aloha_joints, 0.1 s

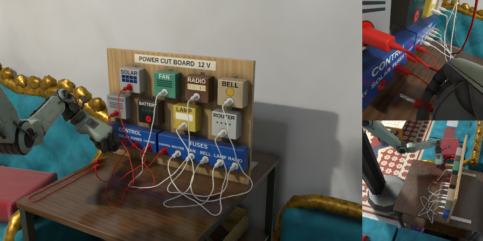R joints -23 29 70 -43 -95 112, 706 100 74, 34 -1 -94, 3 -100 3, 1, tips 22 42 127, 24 70 130, 8 54 76, -14 52 67. Torso joints 645. Base. Camera -471 -949 694, 81 50 -31, 52 -85 -1
[-0.404, 0.503, 1.229, -0.750, -1.661, 1.956, 0.01, 0.022, 0.042, 0.127, 0.024, 0.070, 0.130, 0.008, 0.054, 0.076, -0.014, 0.052, 0.067, 0.645, 0.000, 0.000, 0.000]

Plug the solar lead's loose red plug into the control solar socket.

[-0.402, 0.499, 1.235, -0.759, -1.653, 1.936, 0.00, 0.025, 0.062, 0.117, 0.028, 0.051, 0.119, 0.008, 0.053, 0.076, -0.014, 0.052, 0.067, 0.645, 0.000, 0.000, 0.000]
